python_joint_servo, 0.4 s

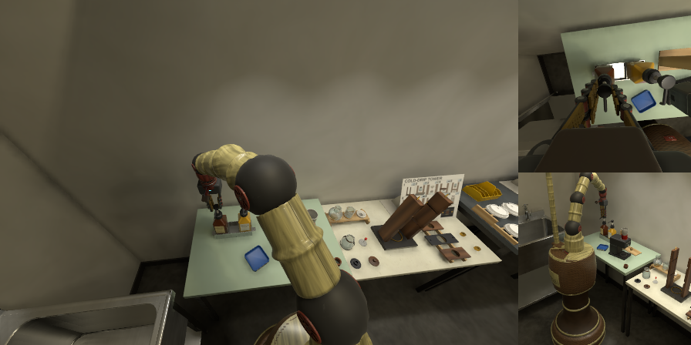R joints -31 29 14 81 -2 53 36, 616 345 1036, 6 0 -100, -5 -100 0, 27. Torso joints 248. Base. Camera 62 189 1745, 73 -7 -68, -9 -100 0
arm.servo_j([-0.545, 0.502, 0.248, 1.405, -0.041, 0.930, 0.620])
arm.gripper.move(0.027)
torso.move(0.248)
base.move(0.000, 0.000, 0.000)

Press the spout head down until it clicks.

arm.servo_j([-0.530, 0.534, 0.231, 1.368, -0.002, 0.995, 0.583])
arm.gripper.move(0.016)
